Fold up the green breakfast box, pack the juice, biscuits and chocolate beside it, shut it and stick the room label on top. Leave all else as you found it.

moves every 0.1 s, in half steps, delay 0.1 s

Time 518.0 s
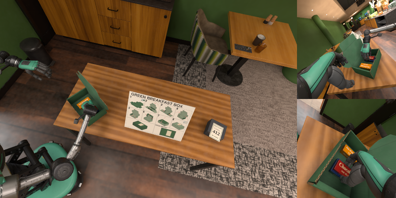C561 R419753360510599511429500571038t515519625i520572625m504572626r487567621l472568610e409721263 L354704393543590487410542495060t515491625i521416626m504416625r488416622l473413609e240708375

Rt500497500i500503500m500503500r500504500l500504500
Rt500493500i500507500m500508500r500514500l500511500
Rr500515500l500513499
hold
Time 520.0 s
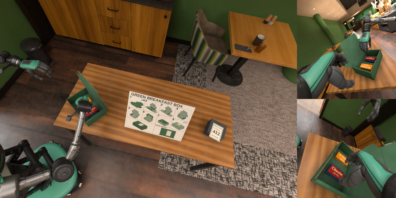C561 R419727353508599510431498572051t515513625i521580625m504580626r487581621l472582609e413714262 L356705395544588484410543490059t515490625i521416626m504417625r488416622l473415609e241708375

R549470453503530535500t501507499i500497500m500498499 L525512523474488494500t500496500i500504500m500505500r500505500l500505500
R544484468504536542500t500500499i499500500m500499500 L524512525474486494500t500496500i500505500
R540490477504538542500t500504500i500497500m500497500 L524512525474484494500t500496500
R538494480504538542500t500499500i500499500m500499500 L524512525474486494500i500502500
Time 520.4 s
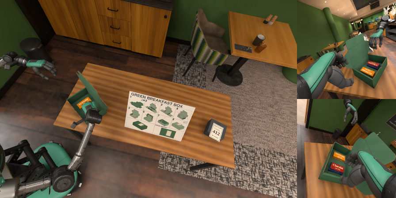C561 R428721343485598513451481585044t515518624i521577625m504577625r487577621l472579609e417714252 L361707399550582471414543472048t515485625i521422626m504423625r488422622l473421609e246713375

R535494481504538542500 L523512522474486494500t500492499i500505499m500503500
R535496481504536542500 L523512522475486492500t500499500i500501500m500501500
R533496482504536542500 L523514522475486492500
R532498484504538542500 L524514525474486494500i500498500m500499500
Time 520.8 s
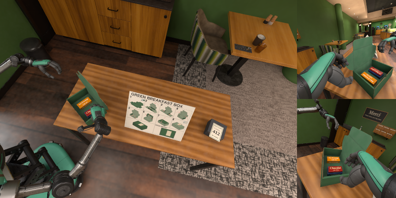C561 R435720340460588524485467593043t515517624i521576625m504577625r487577621l472579609e416719246 L367710404557572461420539456041t515480624i521425625m504425625r488422622l473421609e250716375

R533498482504538542500 L525512523474486494500
R531498482504536542500 L523512522474486494500
R530498483504536542500 L523514522474486494500
R530498483503538541500 L523514522474486494500
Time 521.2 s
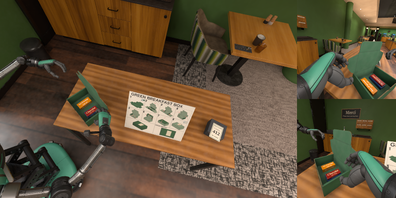C561 R442718337443571541522466591044t515517624i521576625m504577625r487577621l472579609e414724239 L372712409564561454426532440044t515482625i521424625m504424625r488422622l473421609e255720375

R528498482504538542500 L523514522474486494500
R528498482505538540500 L523514522474486494500
R530500483505538540500 L523512522474486494500
R531498486504538542500 L523512522474486494500
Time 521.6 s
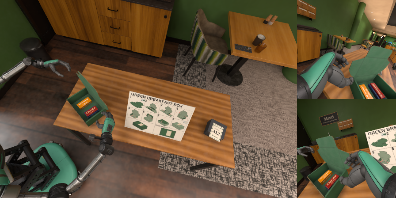C561 R448717334438551560556476579044t515517624i521576625m504577625r487577621l472579609e410730231 L378715413571549449434522428044t515482625i521424625m504424625r488422622l473421609e260723375

R530500492504538542500e487512467 L524514520474486494500
R535502501505538540500 L524514520474486494500
R537504515504536537500 L524514520475486492500
R541506544504528524500 L523514522475486492500
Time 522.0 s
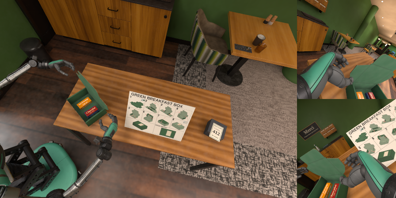C561 R456717334445530578581495559044t515517624i521576625m504577625r487577621l472579609e407733224 L383718418578535449443509418044t515482625i521424625m504424625r488422622l473421609e265725374

R541510568502518510500 L522514519474488494500
R526508552 L514508513484492497500
hold
hold
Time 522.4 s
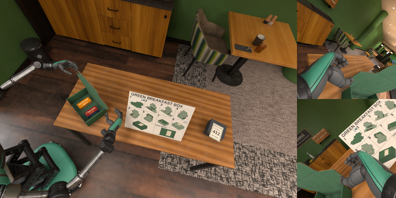C561 R463718344452524584587501550044t515517624i521576625m504577625r487577621l472579609e408732233 L387720422583525450449498414044t515482625i521424625m504424625r488422622l473421609e269727374

L499496497
hold
R500500500499500502500
R492500507t500505500i500495500m500495500r500495500l500494500 L508500493t500494500i500505500m500505500r500505500l499505500
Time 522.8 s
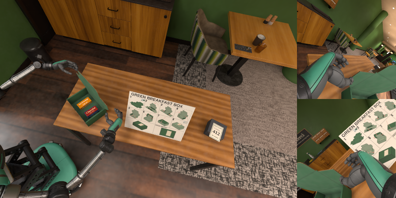C561 R463718344452524584587501550044t515517624i521576625m504577625r487577621l472579609e408732233 L387719421583525450449499414044t515482625i521424625m504424625r488422622l473421609e269727374

R478498523 L522498477500498500500
R469498532501502498500i500495500m500495500l500494500 L530498470500496500500t500494500i500505500m500505500r500506500l500506500
R469498532501506498500t500503500i500495500m500495500r500496500l500494500 L530500470500492500500t500495500i500505500m500505500r500506500l500506500e499496502
R473500529500510500500t500503500i500495500m500495500r500496500l500495500 L528500474500490500500t500495500i500505500m500505500r500506500l500506500
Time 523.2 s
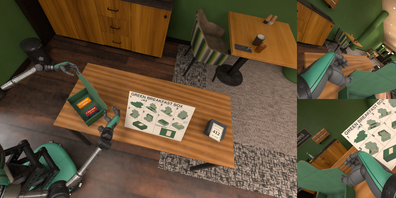C561 R459718349453524585587501549034t515522624i521571625m504571625r487573621l472572609e408733234 L392720417584525452451499413032t515476625i521429625m504429625r488428622l472427609e270727373

R476498526500512500500t500503500i500495500m500495500r500496500l500495500 L525500476500488500500t500495500i500505500m500505500r500506500l500505500
R480500519500512500500t500504500i500495500m500495500r500496500l500495500 L517500479500488500500t500495500i500505500m500505500r499506500l500505500
R484500506500514500500t500504500i500495500m500495500r500496500l500495500 L505500485500488500500t499495500i500505500m500505500r499506500l500505500
R487498498500514500500t500504500i500495500m500495500r500496500l500495500 L499498488500486500500t499495500i500505500m500505500r500506499l500505500
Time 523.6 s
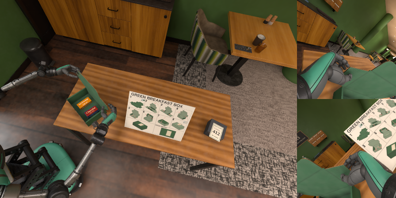C561 R454718354460525588591501541023t515526624i521564625m504565625r487567621l472566609e406735235 L397720412588525460459499409020t516470625i521436625m504436625r487436622l472434609e270727373

R489498495500514500500t500504500i500495500m500495500r500496500l500495500e491510487 L494498488500486500500t500494500i500505500m500505500r500506499l500505500
R489498495501514498500t500504500i500495500m500495500r500496500l500495500 L494498488500486500500t500494500i500505500m500505500r500506500l500505500
R489500495501514498500t499504500i500495500m500495500r500496500l500495500 L495500491500486500500t500494500i500505500m500505500r501500500l500505500e499522484
R490498498500512500500t499504500i500495500m500495500r500496500l500495500 L496500489500486500500i500505500m500505500r500499500l500505500e501522483
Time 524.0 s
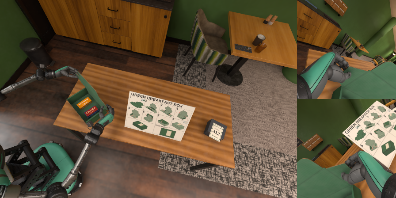C561 R452718353470525592595501530013t516530624i521558625m504559625r487563621l472559609e403737232 L396719410592525469468499405007t515464625i521442625m504442625r487442622l472440609e269731370

R490498498500512500500t500504500i500495500m500495500r500495500l500495500 L496500489500486500500t500500499i500505500m500505500l500505500
R489498495500514500500t500505500i500495500m500501500r500495500l500496500 L496500489500486500500i500506500m500500499l500504500
R489500495500514500500t500505500i500496500m500502500r500495500 L496500489500486500500t501487496i500504498m500503498r500503499l500504500
R488498497500514500500t500501500i500499500m500498500r500499500l500497500 L494500488502486501500t502477493i499507496m500504498r501504499
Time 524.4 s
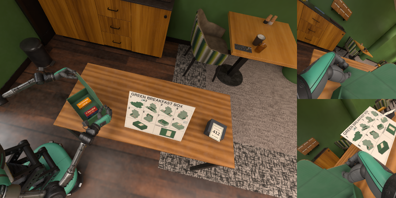C561 R451718352480525595598501521004t515535625i521553626m504556626r487558622l472554609e399742234 L395719409594525479479499402004t515464625i521447626m504444625r487440622l472446609e269737366

R488498497500514500500t501510496i499494497m500494498r501498499l500496500 L496500489502486501500t504470488i499511494m500507497r501504498
R490500498500510500500t502519492i499489494m501492497r501497499 L496500494500490500500t503474488i499512494r501506498
R496498500500506500500t503525490i499487494m501493497r501496498l501498500 Lt503476489m501509496
Rt503523490i499489495l503498499 L498500499500498500500i498513494
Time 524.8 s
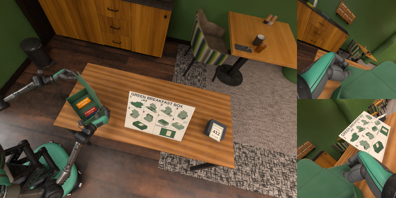C561 R449718352488525596599501512000t515537624i521550624m504553625r488557622l471551610e393746236 L394719407596525487486500401000t515459624i522446625m504444626r488439622l472448609e272742361

R500498500i498489495
Ri498488495m500493497r500497499
Rl504498499
Rt503522491
hold
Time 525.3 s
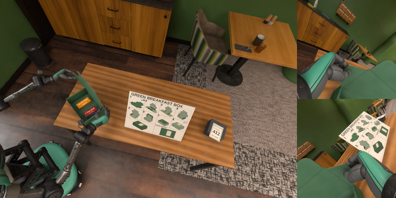C561 R449718352488525596599501512000t515538623i522550625m504553625r488557621l471550609e393746236 L394719407596525487487500401000t515459624i520446625m504444626r488440622l472448609e272742360

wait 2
Ri498489495l505498499
R499498497e505496494
Re505496494
hold
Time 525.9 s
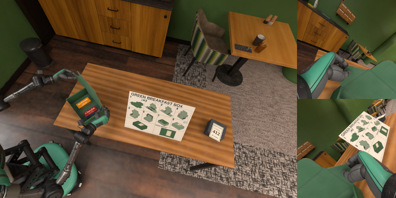C561 R449718352488525596599501512000t515537624i521550625m504552625r488557621l471550609e393746236 L394719407596525487487500401000t515459624i520446625m504444626r488440622l472448609e272742360

R501498498l506498499
hold
R498498499500502500500 L499500497498496499500
R486498498500514500500 L499502484498486499500
R471498495500526500500l508498499 L497502470500474500500
R463498498502532501500 L497502465500468500500t503477490m500510495
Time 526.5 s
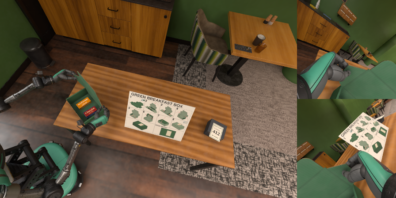C561 R448718351492526596600500508000t515538623i521550625m504553625r488557621l471550609e391747237 L394719406596525491491500400000t515458624i520446625m505444626r488440622l472448609e273744358

R463496504502534501500e435528544 L501502465500466500500
R462498511502534501500e451516539 L508504464498466499500e552528436
R462498515502532501500t501520491i499487494r500497499e464508534 L513504464498468499500e547516453
R462498520503526499500e476504533 L517502464500472500500e539504474
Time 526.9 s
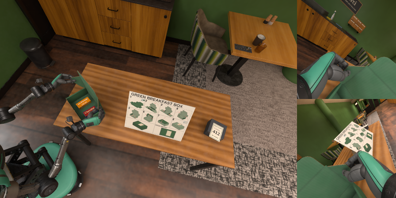C561 R443718350517526595599500483000t516539623i521551625m504553626r488556621l470549609e379753244 L393719400596525515516500401000t515458624i520446625m504445625r488443621l472448609e282752344

R464498520503522499500i498486494m501492496l509501500e487500527 L520502467500476500500e534498490
R477498516502512501500e494498517 L515500478m500506497e523496498
R489498510e498498508 Le509498500
hold
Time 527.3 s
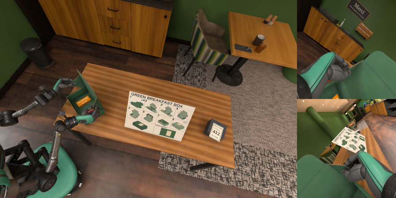C561 R438718352532526591594500467000t517539623i524551625m504553625r488555621l472547608e375753250 L395719395592525531532500405000t516459624i520446625m504447624r488445620l472448609e288752340

L504500495500502500500
Ri496485493l508503500
hold
Rt499515494i495487494m500494496r500499500l505503501 Lt500482493i500510496m501504498
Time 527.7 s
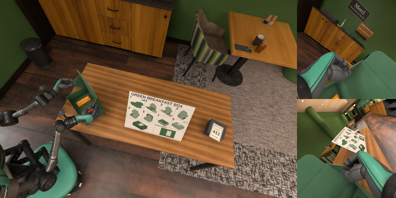C561 R437718353532526591594501467000t517539623i525551625m505553625r488554621l472546608e375753250 L395719395591525532533500406000t516459624i520445625m503446624r488445620l472448609e289752340

Rt498506498i495495498m500498499r500501500l501502501 Lt500494498i500504499m500501499
Rt499500500i497502501m500501501l499501500 Lt500501500i500499500m500499500r500499500l500499500
Rt499499500i499502500m500502500r500502500l499502500 Lt500501500r500498500l500498500
Rt500499500i500502500m500502500r500502500l499502500 Lt500502500i500499500m500498500r500497500l500497500
